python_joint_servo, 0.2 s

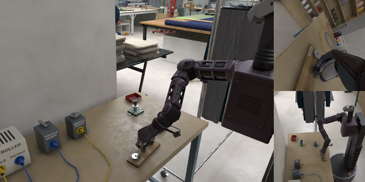R joints 82 3 -119 109 -154 55 -122, 392 151 38, 32 -10 -94, 32 95 0, 12, tips 12 26 105, 21 51 106, 5 51 105, -8 34 52, -18 34 46. Torso joints 720. Base. Camera -49 740 667, 57 -69 -44, -76 -64 2
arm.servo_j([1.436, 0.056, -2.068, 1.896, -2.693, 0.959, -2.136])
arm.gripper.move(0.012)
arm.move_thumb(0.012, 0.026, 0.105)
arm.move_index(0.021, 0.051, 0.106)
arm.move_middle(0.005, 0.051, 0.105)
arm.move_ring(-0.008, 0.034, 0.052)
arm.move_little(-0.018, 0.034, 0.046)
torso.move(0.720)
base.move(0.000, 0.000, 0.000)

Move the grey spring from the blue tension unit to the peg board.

arm.servo_j([1.433, 0.056, -2.070, 1.894, -2.696, 0.958, -2.136])
arm.move_thumb(0.013, 0.025, 0.105)
arm.move_ring(-0.008, 0.035, 0.052)
arm.move_little(-0.017, 0.033, 0.046)
